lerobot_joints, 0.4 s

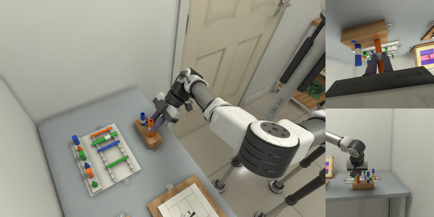R joints 17 107 105 115 120 88 62, 526 -468 97, 64 -20 -74, 31 95 0, 17. Torso joints 608. Base. Camera 865 -164 739, -51 -39 -76, -65 76 5
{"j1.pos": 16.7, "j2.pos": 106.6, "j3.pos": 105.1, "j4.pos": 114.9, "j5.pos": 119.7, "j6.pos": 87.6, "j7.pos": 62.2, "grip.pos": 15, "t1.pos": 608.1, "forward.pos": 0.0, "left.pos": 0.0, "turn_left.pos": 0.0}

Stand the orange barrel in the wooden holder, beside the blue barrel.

{"j1.pos": 16.9, "j2.pos": 105.7, "j3.pos": 106.2, "j4.pos": 114.8, "j5.pos": 120.8, "j6.pos": 87.2, "j7.pos": 61.5, "grip.pos": 8, "t1.pos": 608.1, "forward.pos": -0.1, "left.pos": 0.0, "turn_left.pos": 0.0}
